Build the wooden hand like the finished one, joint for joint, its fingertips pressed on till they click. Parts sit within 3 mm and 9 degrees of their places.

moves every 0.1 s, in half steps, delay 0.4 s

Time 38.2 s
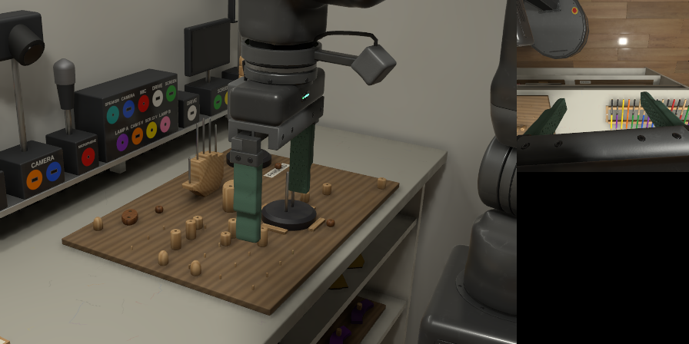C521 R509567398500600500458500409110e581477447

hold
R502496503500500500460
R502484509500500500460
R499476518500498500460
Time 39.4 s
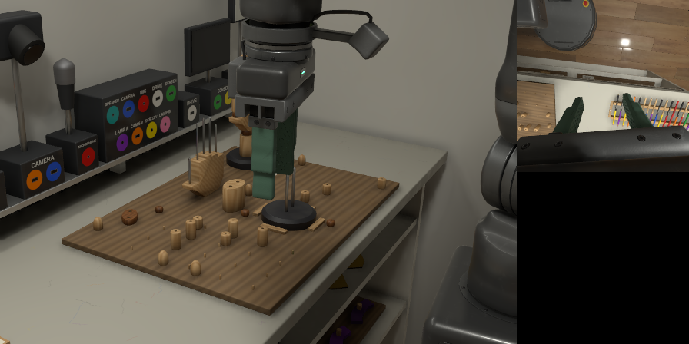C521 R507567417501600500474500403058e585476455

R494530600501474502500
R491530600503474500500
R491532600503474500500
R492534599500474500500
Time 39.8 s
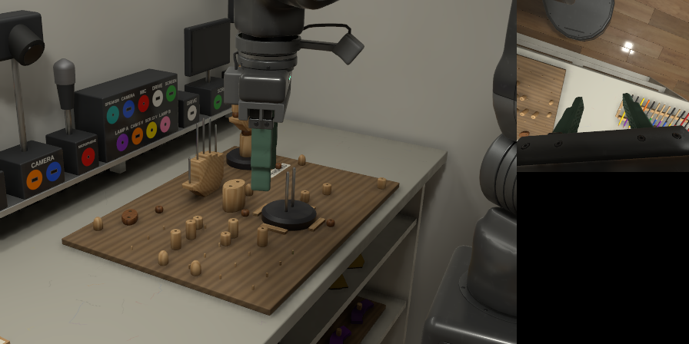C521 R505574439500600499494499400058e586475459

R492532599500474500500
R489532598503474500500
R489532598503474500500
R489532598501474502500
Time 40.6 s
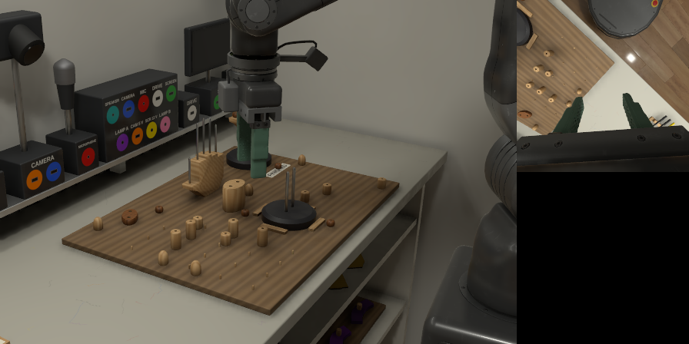C521 R501589482500600499534499406058e575477465

R491530597501474502500
R489530598501474502500
R491532600503474500500
R491532597503474500500
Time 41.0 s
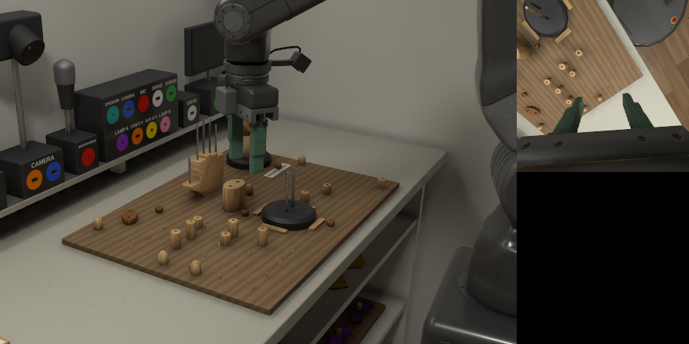C521 R499596504500600500552499415058e565480473

R491532597500474500500
R491532597500474500500
R491532597501474502500
R493534593503476500500
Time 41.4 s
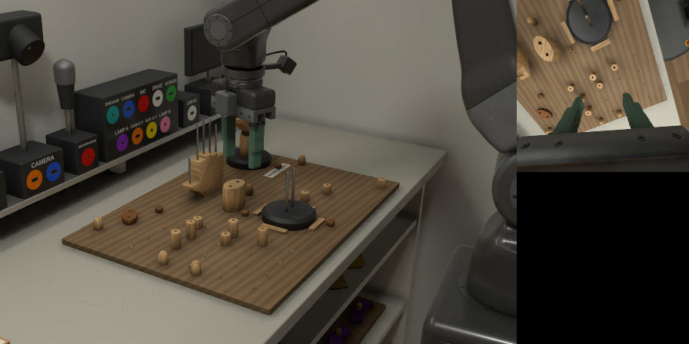C521 R497603526500600500568500427058e555486484

R495540582503478500500
R495546566501480502500
R497542540500488500500
R498532514
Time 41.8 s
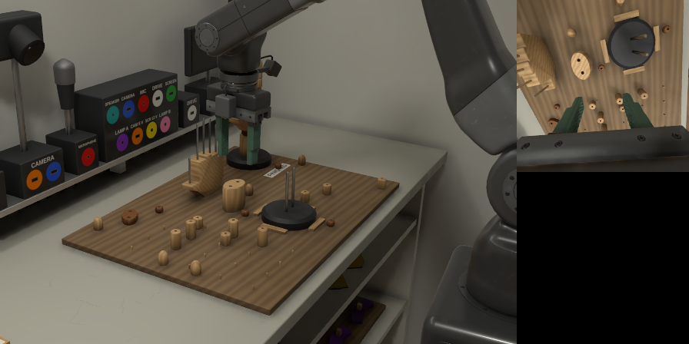C521 R495611548500600499581499442058e546494498

R501516502
hold
R500498497501500502500
hold
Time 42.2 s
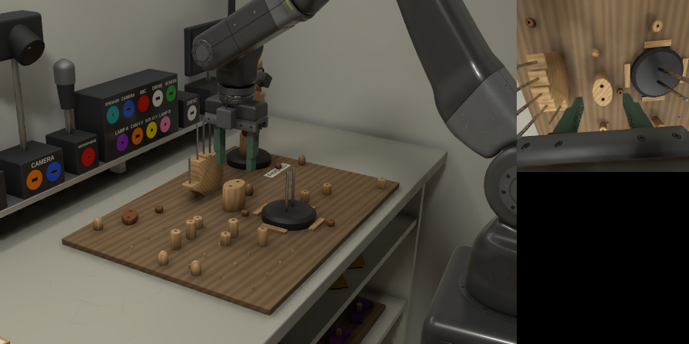C521 R494620558500600499587499450058e541501506

hold
R502498499
hold
R503496498
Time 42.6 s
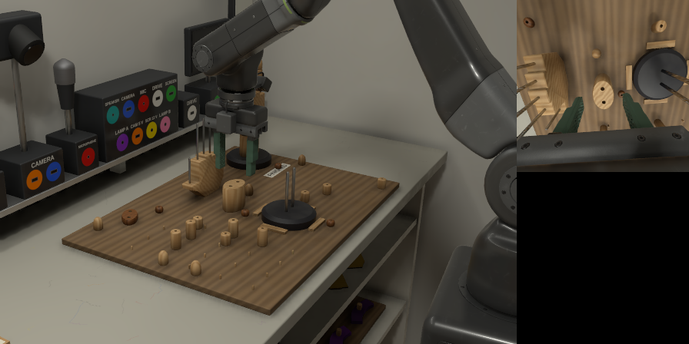C521 R494621558500600500587500450058e541501506

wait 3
R499514496
R498528494
R498542494
R500546497
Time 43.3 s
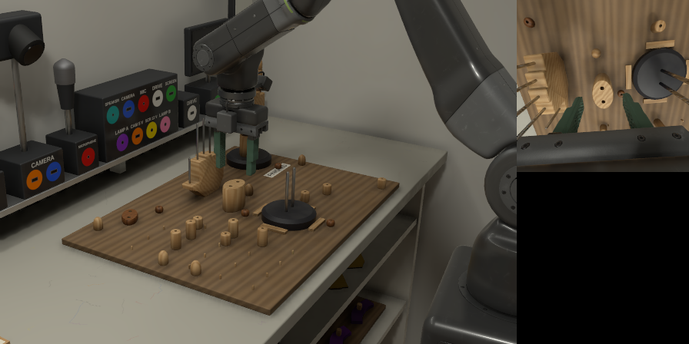C521 R494621558500600500587500450058e541501506

R502540499
R502526499
hold
R500500497
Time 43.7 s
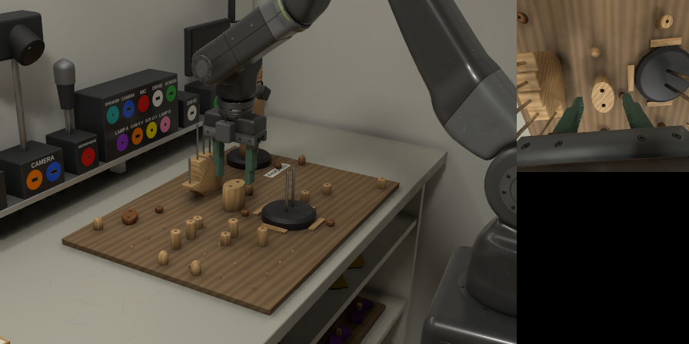C521 R494628557500600500587500450058e537505508

hold
hold
R502500499500500500460
R502498499500500500460
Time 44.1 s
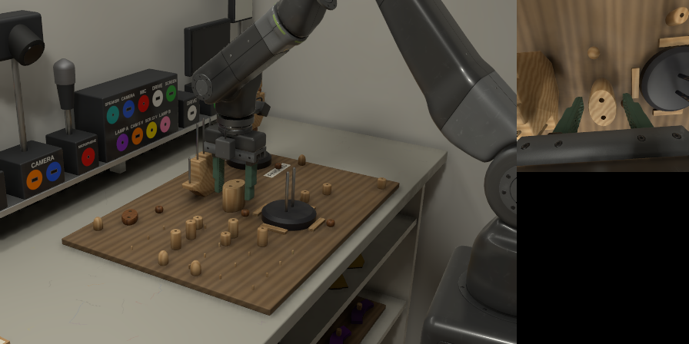C521 R494633557500600500587500450058e535507509

R502498499500500500460
R502498499500500500460
R502498499500500500490
R502498499500500500490
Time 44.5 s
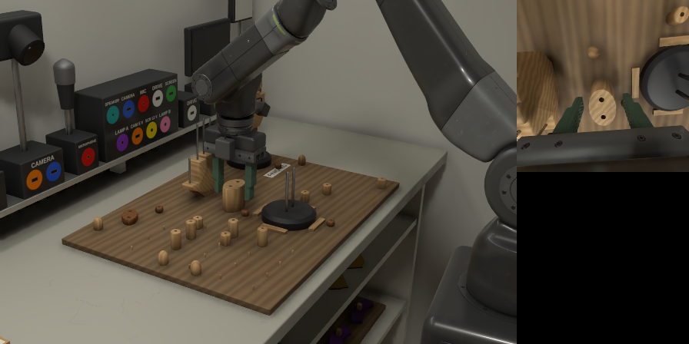C521 R494633557500600500587500450045e535507509

R502496499500500500490
R502484499
R502470499
R508456497
R517444492
R533434485
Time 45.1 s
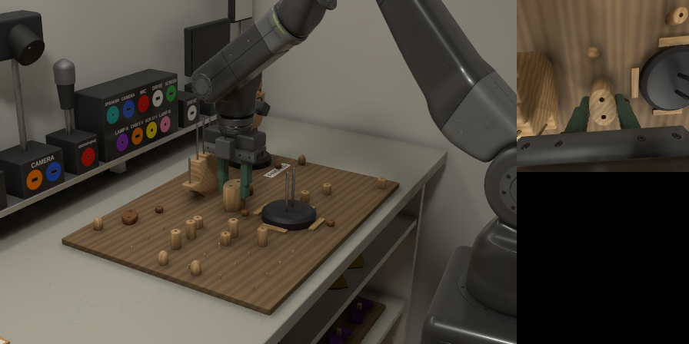C521 R494632557500600499587500450037e536506508

R550430477
R558430474
R562436473
R564440472
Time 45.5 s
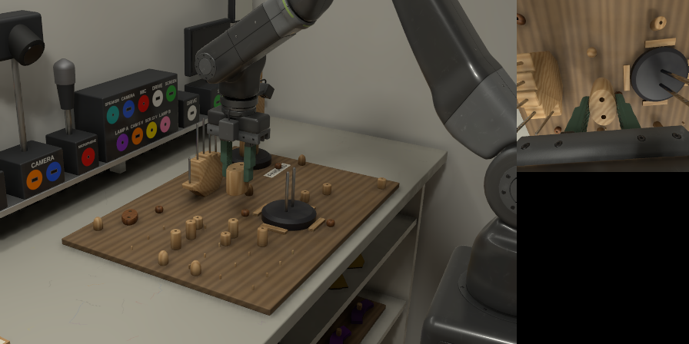C521 R497620556500600500587500450037e543499504

R562446473502498499500
R553466477
R539486483499500498500
R523506490
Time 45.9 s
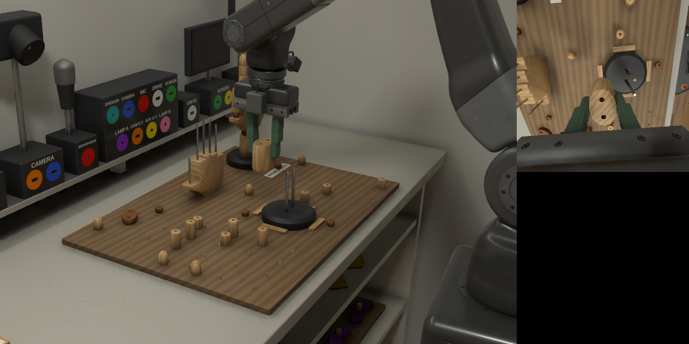C521 R511606550500600500587500450037e557488496

R509516496
R502514496
R500504497
hold
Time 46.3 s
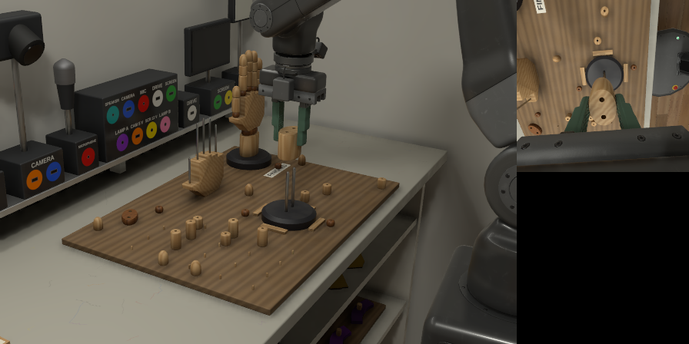C521 R520602546500600500587500451037e564484492

hold
R502510499
R502520499
R502526499
R502528499
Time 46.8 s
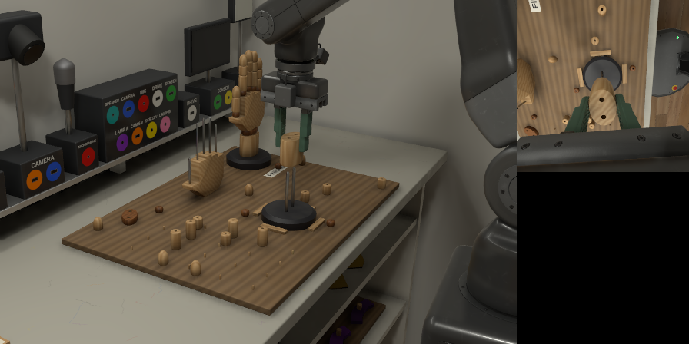C521 R520604546501600500587499451037e563484492

R502542499
R502558499
R499564498501500502500
R500562497
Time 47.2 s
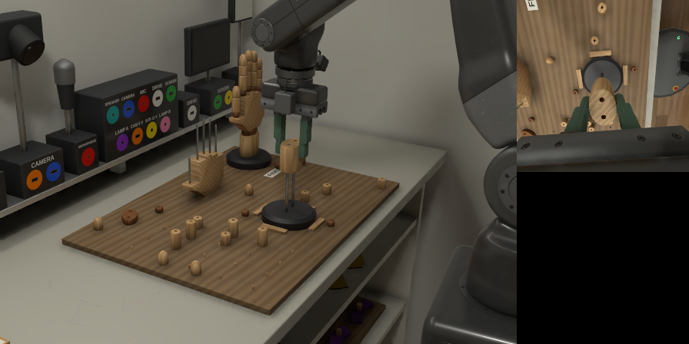C521 R520609546501600500587499451037e560486494

R502548499
R502532499
hold
R502502499
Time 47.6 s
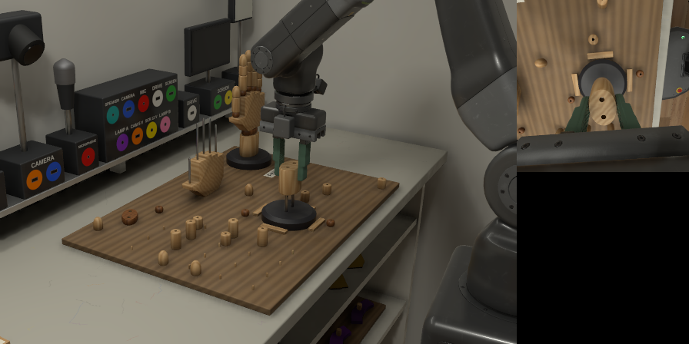C521 R520622546500600500587500451037e553491500

hold
hold
R500498497500500500513
hold
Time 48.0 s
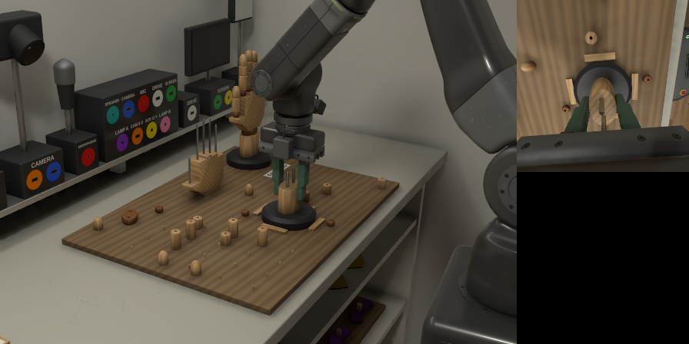C521 R520628546500600500587500451037e550493502

hold
R502498499
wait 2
R502496499
R502482499
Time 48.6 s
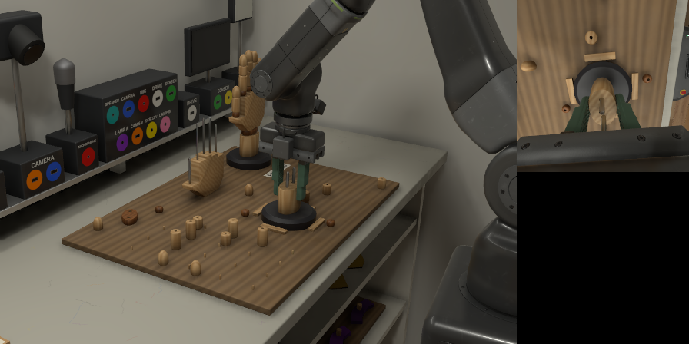C521 R520628546500600500587500451042e550493502

R499464498
R490440497
R478426497500498500500
R455434494500492500500
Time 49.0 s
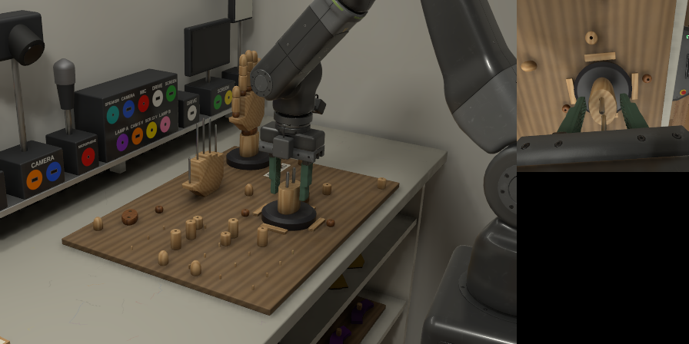C521 R520626546500600500587500451050e551493502

R434452492500486500500
R414474493500480500500
R404494493500478500500
R400510491500478500500
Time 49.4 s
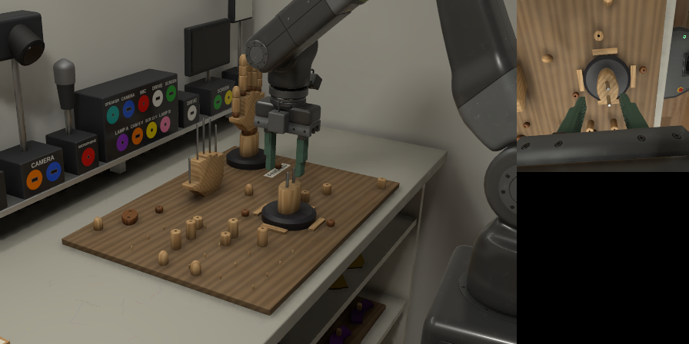C521 R514613546500600500588500453050e556488496

R402520489500478500500
R404528490500476500500
R406532491500476503500
R404532493500478503500
